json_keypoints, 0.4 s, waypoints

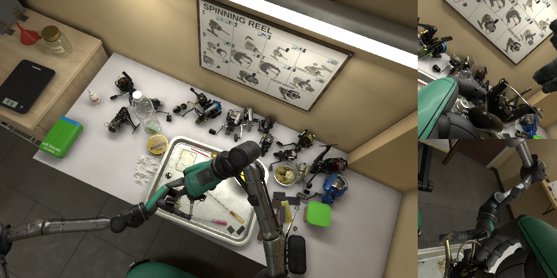R 524 0 272, 2 15 -99, -73 68 9, 10, tips 15 34 125, 24 59 125, 6 60 125, -10 40 66, -21 39 59. L 501 20 176, 19 -97 -16, -98 -20 2, 84, tips 15 6 125, 23 -91 126, 5 -97 126, -10 -43 56, -22 -42 51. Base. Camera 399 -78 1039, 34 12 -93, 35 -94 0
{"right": {"points": [521.4, -18.3, 390.9, 534.5, -10.2, 271.0, 512.7, 10.3, 273.7], "thumb": [15.0, 34.4, 124.6], "index": [23.6, 59.3, 125.4], "middle": [6.0, 59.6, 125.4], "ring": [-9.8, 40.3, 65.8], "little": [-21.4, 39.1, 59.4]}, "left": {"points": [477.7, 136.6, 195.6, 449.6, 10.1, 177.0, 552.0, 30.8, 175.0], "thumb": [15.4, 5.6, 124.9], "index": [23.5, -91.0, 126.0], "middle": [5.1, -96.8, 126.5], "ring": [-10.2, -42.7, 55.9], "little": [-22.1, -42.0, 50.7]}, "base": [0.0, 0.0, 0.000]}

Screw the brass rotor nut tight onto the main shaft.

{"right": {"points": [521.0, -16.2, 381.2, 534.2, -8.2, 261.2, 512.3, 12.3, 264.0], "thumb": [15.1, 34.4, 124.7], "index": [23.6, 59.4, 125.7], "middle": [5.9, 59.7, 125.8], "ring": [-9.9, 40.5, 66.3], "little": [-21.3, 38.9, 59.5]}, "left": {"points": [477.9, 136.6, 195.4, 456.9, 11.6, 176.6, 545.1, 29.4, 175.0], "thumb": [15.6, -27.5, 126.9], "index": [22.7, -73.6, 125.9], "middle": [5.9, -81.0, 125.4], "ring": [-10.6, -42.2, 55.7], "little": [-21.7, -42.0, 50.6]}, "base": [0.3, -0.3, 0.000]}
